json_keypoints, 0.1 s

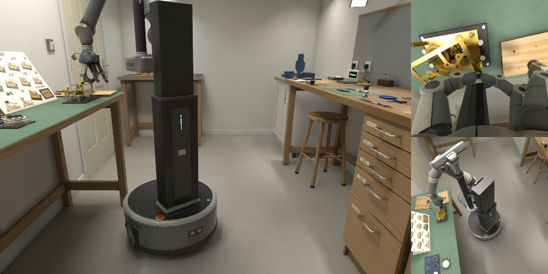R 280 338 978, 0 0 -100, 68 -73 0, 7, tips 0 -18 158, 30 108 170, 0 12 160, -30 109 169. Base. Camera -1385 684 1130, 79 -54 -30, -57 -82 0
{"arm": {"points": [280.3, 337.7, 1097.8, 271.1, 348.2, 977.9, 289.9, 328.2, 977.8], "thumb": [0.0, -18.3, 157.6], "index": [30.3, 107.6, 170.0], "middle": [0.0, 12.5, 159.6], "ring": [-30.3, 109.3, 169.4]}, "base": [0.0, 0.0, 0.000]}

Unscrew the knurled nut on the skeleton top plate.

{"arm": {"points": [280.2, 337.6, 1096.7, 270.9, 341.8, 976.7, 289.5, 334.5, 976.6], "thumb": [0.0, -14.7, 155.9], "index": [30.3, 104.3, 171.6], "middle": [0.0, 8.7, 157.9], "ring": [-30.3, 111.9, 167.3]}}
